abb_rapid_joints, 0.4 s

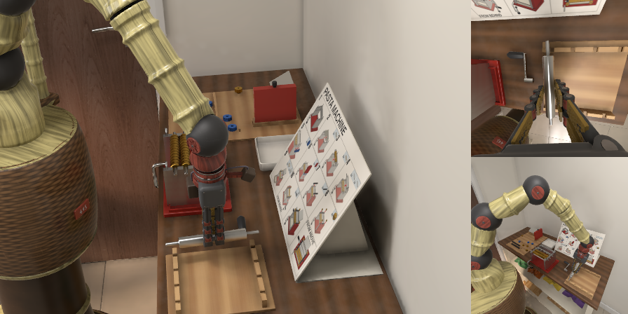R joints 9 29 29 86 11 44 129, 599 -55 84, -10 15 -98, 54 -82 -18, 24. Torso joints 275. Base. Camera 1177 -1131 1026, -37 77 -52, 91 40 -5
MoveAbsJ [9.3,28.7,28.6,86.2,10.9,43.8,129.3], vmax, fine, tool0;
g_MoveTo 24.1;
Set_torso [274.9];
Set_base [0.0,0.0,0.0];

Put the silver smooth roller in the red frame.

MoveAbsJ [7.3,23.2,25.0,87.0,5.9,53.7,117.7], vmax, fine, tool0;
g_MoveTo 16.2;
